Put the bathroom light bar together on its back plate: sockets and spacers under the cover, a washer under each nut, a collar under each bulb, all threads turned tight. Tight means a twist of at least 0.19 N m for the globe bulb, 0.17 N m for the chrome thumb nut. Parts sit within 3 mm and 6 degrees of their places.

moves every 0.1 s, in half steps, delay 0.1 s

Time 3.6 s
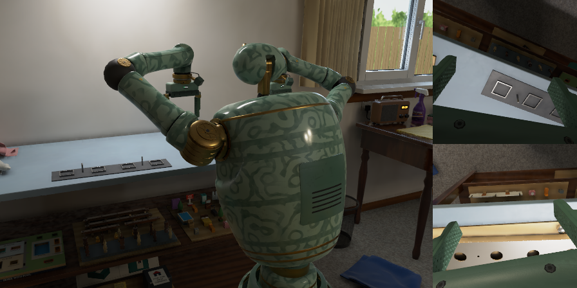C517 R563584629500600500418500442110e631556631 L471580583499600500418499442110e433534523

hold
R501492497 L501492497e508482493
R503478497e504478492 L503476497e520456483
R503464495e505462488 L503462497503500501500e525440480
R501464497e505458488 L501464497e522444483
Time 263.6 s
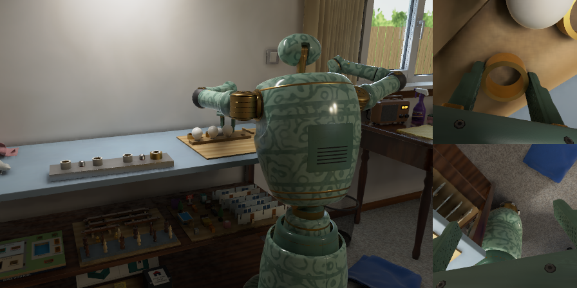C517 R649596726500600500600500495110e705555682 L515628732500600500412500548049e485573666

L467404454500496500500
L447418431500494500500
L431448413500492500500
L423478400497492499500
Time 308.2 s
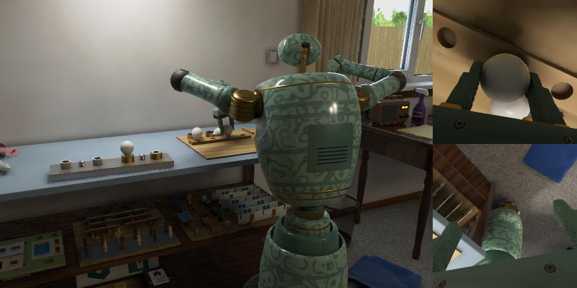C517 R649596726500600500600500495110e705555682 L515623705515598511419518444052e465552643

L487442485498496501500
L470432470498490501500
L443442446497476499500e466480425
L422460424495464497500e455500403
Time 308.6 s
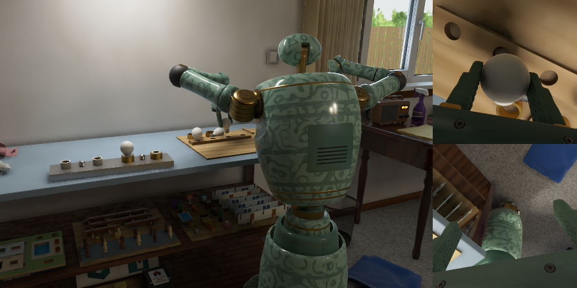C517 R649596726500600500600500495110e705555682 L513614703514598510420518442052e463546637

L409476411493458498500e455512388
L406486408492456500500e462520386
L408494405490454501500e468536384
L409498405490454501500
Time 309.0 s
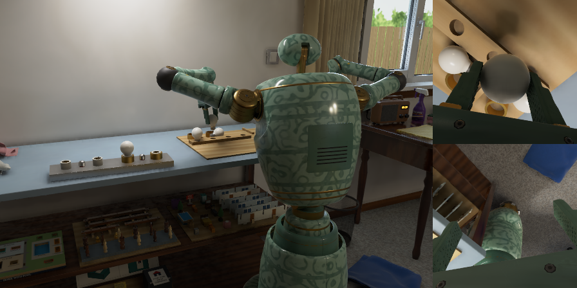C517 R649596726500600500600500495110e705555682 L493606685512599511442516420052e454548614

L411500402490454503500
L414500399490454503500
L416500398490454503500
L418500398490454503500
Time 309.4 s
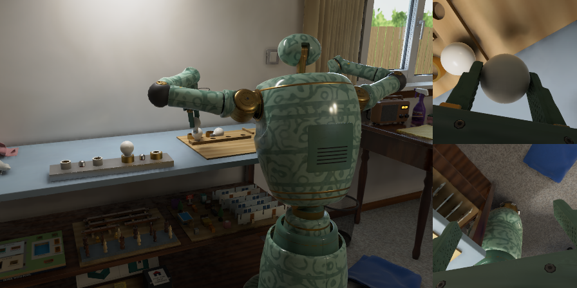C517 R649596726500600500600500495110e705555682 L474606664508599509472511405052e451561590

L421502395489454504500e521592426
L423502394489456504500e528556428
L424502390489454505500e534522420
L426502389489456505500e537498417
